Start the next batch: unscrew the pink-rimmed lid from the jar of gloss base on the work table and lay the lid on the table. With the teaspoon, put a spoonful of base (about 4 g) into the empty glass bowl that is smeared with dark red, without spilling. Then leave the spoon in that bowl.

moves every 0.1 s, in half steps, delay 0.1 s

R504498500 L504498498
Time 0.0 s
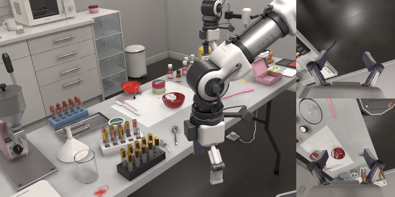C527 R562616574500600500521500402096e616534623 L525617389500600500521500402096e594525404

R500498502500502502500
R486502506502506506500
R462506516502516512500 L502500500
R434510528504528522500
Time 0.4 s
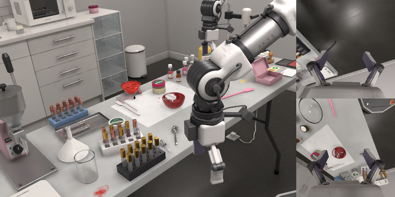C527 R558617575496600501516502401096e615533622 L525617389500600500521500402096e594525404

R406514544504536532500
R380516560504542540500
R362512574502546548500
R350506584500548556500
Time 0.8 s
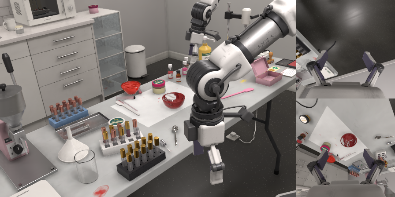C527 R534621587473596507486504401096e609532619 L525617389500600500521500402096e594525404

R346500590498542562500
R346496592494534562500
R352492586490524560500
R366494570486512554500 L502498498
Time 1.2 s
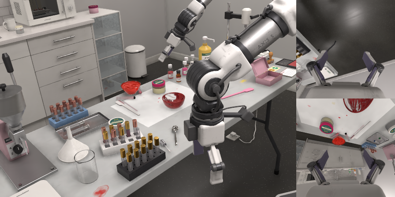C527 R503621605440579514463489408096e599534613 L525617389500600500521500402096e594525404

R388504550482498542500
R414520532480488526500
R444538520480484508500
R474556514480482490500
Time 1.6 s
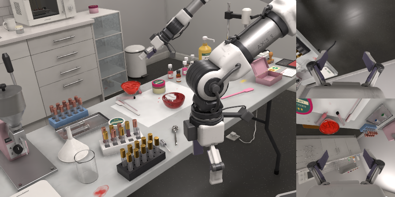C527 R483627612427568501471470409096e586541606 L525617389500600500521500402096e594525404

R502568514482484472500
R530584518488488456500
R546586524496496448500
R558582534502504444500
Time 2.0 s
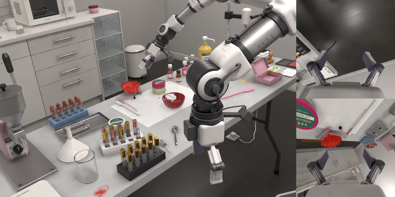C527 R486643616447584488471469410096e576552600 L525617389500600500521500402096e594525404

R564568540508512444500
R566554542514516450500
R560540540516516458500
R552528536516516466500
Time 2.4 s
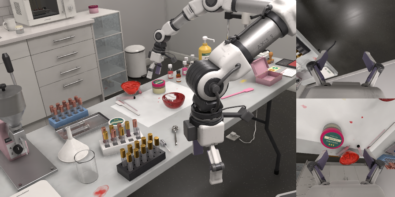C527 R499656625479598498455488412096e571561596 L525617389500600500521500402096e594525404

R538516526512512476500
R522506514508508484500
hold
R506496498
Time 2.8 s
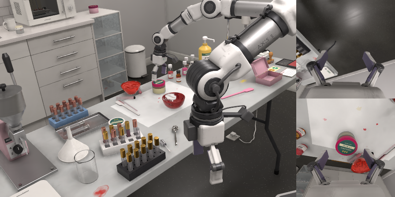C527 R503658629491600505448500414096e570566594 L525617389500600500521500402096e594525404

hold
R504496498
hold
hold
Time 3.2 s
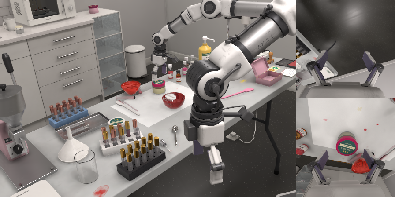C527 R503658629491600505448500414096e570565594 L525617389500600500521500402096e594525404

R504500496502500500500
R502508496
R500520496
R498530496
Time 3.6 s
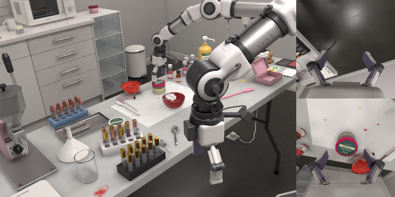C527 R503661629492599506448500414096e569568593 L525617389500600500521500402096e594525404

R498534498500500502500
R498528498
R502516498
R504506498
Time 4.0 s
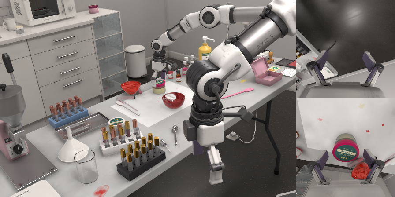C527 R502667629491599505448500414096e568575591 L525617389500600500521500402096e594525404

hold
R504496498
R504496498502500500462
R504496498
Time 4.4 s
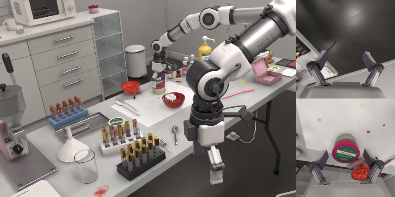C527 R502668629491599506449500414091e568575591 L525617389500600500521500402096e594525404

hold
hold
hold
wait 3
R506494496
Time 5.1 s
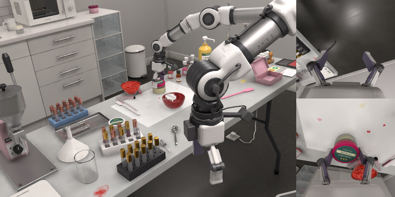C527 R502667629491599506449501414071e568575591 L525617389500600500521500402096e594525404

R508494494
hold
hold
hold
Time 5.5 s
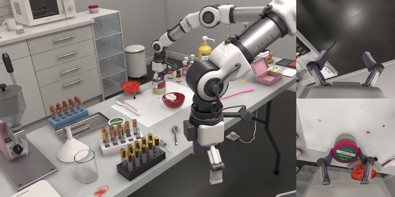C527 R502667629491599506448501414071e568574591 L525617389500600500521500402096e594525404

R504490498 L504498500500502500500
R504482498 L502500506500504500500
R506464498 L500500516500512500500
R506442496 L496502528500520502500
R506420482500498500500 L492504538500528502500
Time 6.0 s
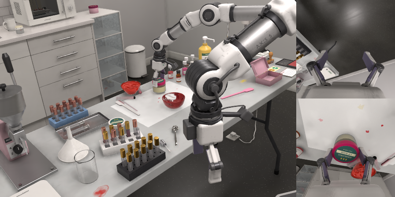C527 R502663629491599506449501414072e569567593 L525617392500600500515500401096e593525406

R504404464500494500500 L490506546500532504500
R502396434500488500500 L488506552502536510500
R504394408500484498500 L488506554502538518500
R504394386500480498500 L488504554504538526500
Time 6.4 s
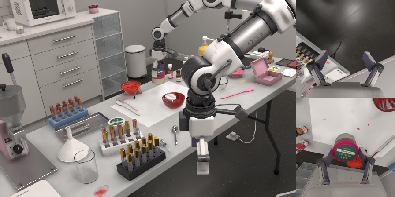C527 R502645620490599506454500411073e573546594 L522619402496600500492500400096e593524413

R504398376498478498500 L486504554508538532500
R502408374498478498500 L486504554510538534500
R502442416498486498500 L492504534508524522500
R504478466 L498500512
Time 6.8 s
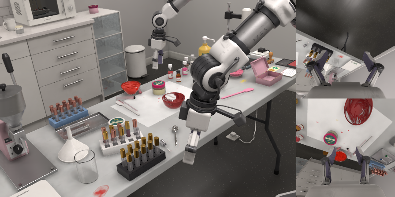C527 R502625596489599505467501406058e576530587 L519620413476597508466500406096e595520418

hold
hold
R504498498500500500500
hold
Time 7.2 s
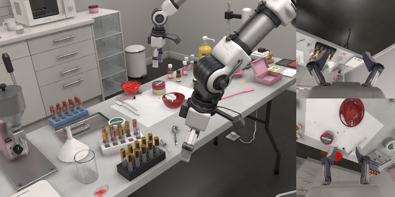C527 R502625595490599504468500405058e576530587 L518620414475596509465500406096e595520418

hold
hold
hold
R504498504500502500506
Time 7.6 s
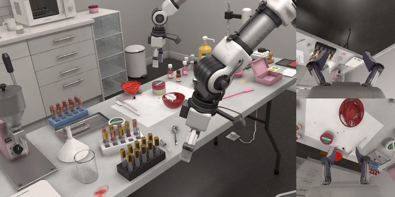C527 R502625594490599504468501405058e576530587 L518620413475596510465500406096e595520418

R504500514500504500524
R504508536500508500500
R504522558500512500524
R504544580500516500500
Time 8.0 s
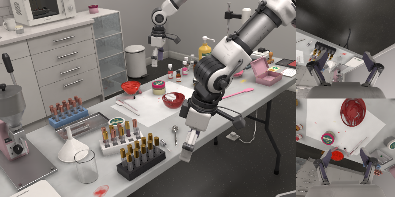C527 R503626599490599504464500407085e576533590 L518620413475596510465500406096e595520418

R504564592500518500504
R504578592500518500500
R504586584502516502500
R504586558502512502500
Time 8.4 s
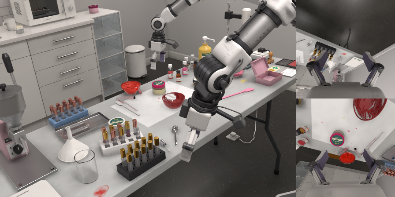C527 R503640617492600504453500412096e573549594 L518620413475596510465500406096e595520418

R504582536502508502500
R504564516
R504544504
R504522498 L504498498
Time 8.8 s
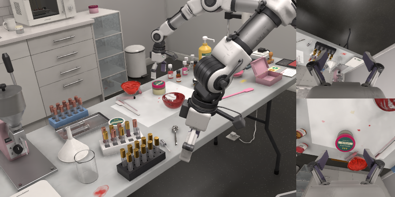C527 R503656625491599505449500414096e569561593 L518620413475596510465500406096e595520418

R502508496
hold
hold
R504496498
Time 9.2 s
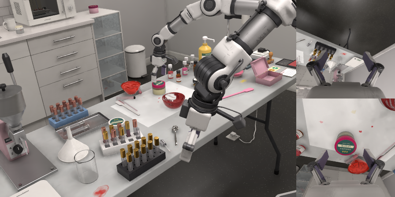C527 R503658625491599505449500414096e569562593 L518620413475596510465500406096e595520418

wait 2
R504500498
R504504498
R502516500
R500526500
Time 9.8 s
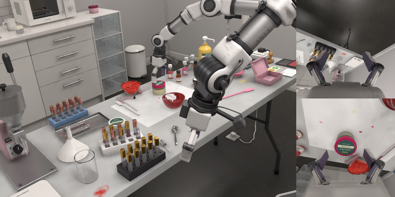C527 R502660625491599505449500414096e569564592 L518620413475596510465500406096e595520418

R500534500
R500532500
R502522500
R504510498
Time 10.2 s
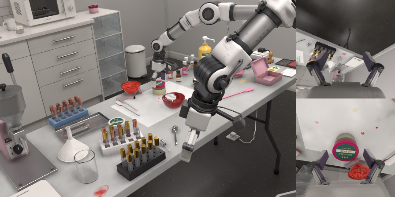C527 R502667625491599505449500414096e567572590 L518620413475596510465500406096e595520418

R504502498
hold
hold
R504496498500500500462
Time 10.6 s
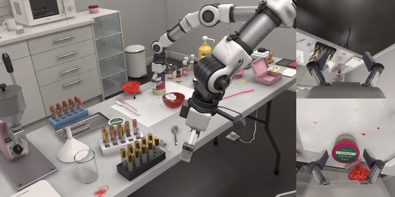C527 R502668625491599505449500414096e567572590 L518620413475596510465500406096e595520418

hold
hold
hold
hold
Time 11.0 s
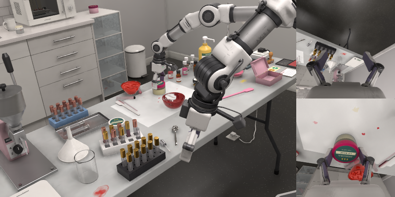C527 R502667625491599505449500414070e567573590 L518620413475596510465500406096e595520418

hold
R504492498 L502498500
R504484498 L502498504502502504500
R504464498 L500500512504506508500
R504442494 L498500520506510512500
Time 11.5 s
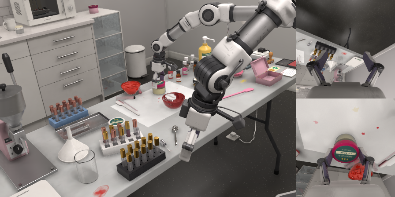C527 R502665625491599505449500414070e567570591 L518620415473596511464501407096e595520418

R504418482500498500500 L496502528508516518500
R504404464500496500500 L494502534510518522500
R504394436500490500500 L492502536512520522500
R504394408500484498500 L492502536512520522500
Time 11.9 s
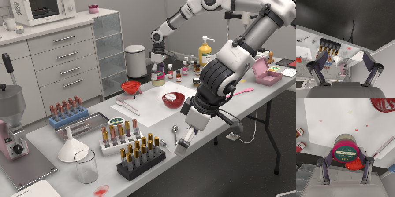C527 R502648619490599505452500412070e571552593 L516621421463590521453501412096e596519420

R502394386500480498500 L492504538514520522500
R502396376500478498500 L492504538514520522500
R502402370500476498500 L492502538516520522500
R502414370498476498500 L492500538516520522500
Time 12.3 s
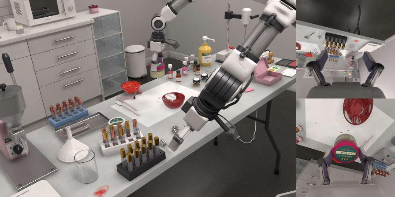C527 R501627595490599505466501406070e575532586 L514622429454582534441500419096e594521420

R502438372498476500500 L492500538518520522500
R502460372498476500500 L492502540518522520500
R502482372498476500500 L492502540520522520500
R502492370498476498500 L492500540520520520500
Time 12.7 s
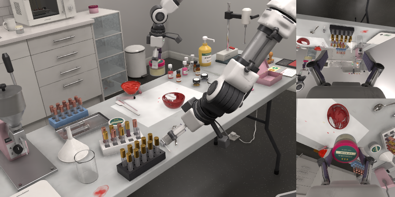C527 R501618570489599503481501402070e574521571 L511622438449570550430500429096e592525419

R502498370498476498500 L494500540520520518500
R502498370498476500500 L494500540522520518500
R502498370498476500500 L494502538522520516500
R502498370498476500500 L494502540522522516500
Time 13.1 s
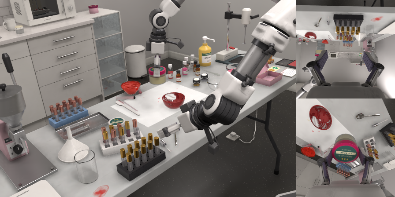C527 R501618544490599501498501400070e571518552 L509623446449556566421500439096e588532418

R502498368498476500500 L494500540522522516500
R502500370498476500500 L496500538524520514500
R502500370498476500500 L496500538524520514500
R502500368496476500500 L496502540524522512500
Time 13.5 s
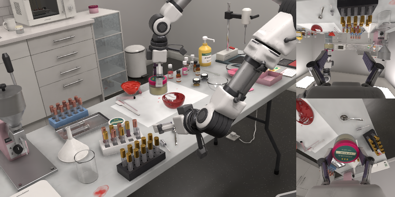C527 R501618518490599500514502401070e571519531 L507623454455540580413500451096e585542417

R502498370496476500500 L494502540524522512500
R502500370498476500500 L494502540524520510500
R500500376498478500500 L496500536524518510500
R502500390498480500500 L498500532522516508500
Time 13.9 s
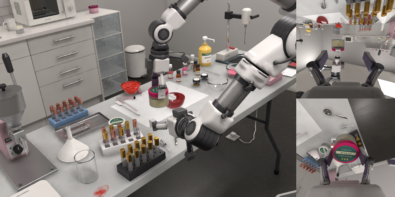C527 R500618493490599498530501405070e572524513 L505624462465523591407500464096e581556418

R502498418496484500500 L500500524516512506500
R504500446498490500500 L502500516510508504500
R504498472498494500500 L502498510506504502500
hold
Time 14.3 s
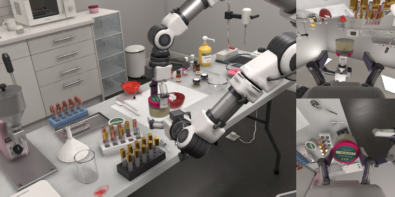C527 R500618480490599497537501407070e573528505 L505624466471514595404500471096e580564418

hold
R502500500
hold
hold
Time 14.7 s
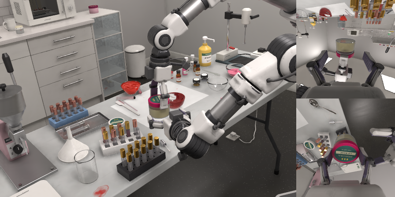C527 R500619480490599496538500407070e573528505 L505624466471514595404500471096e580564418

hold
hold
hold
R502498502 L506494500
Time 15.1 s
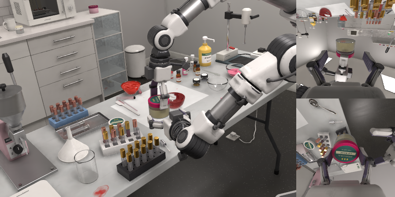C527 R500619480490599496538500407070e573528505 L505624466471514595404500471096e580564418

R502498504
L506496502
hold
hold
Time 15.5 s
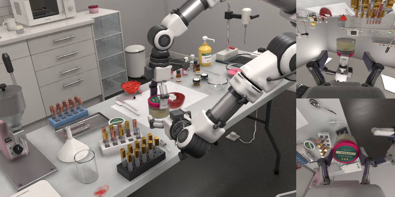C527 R500619481490599496538500407070e573528506 L505624466471514595404500471096e580563418

hold
L502498504
L500500510
L494502526
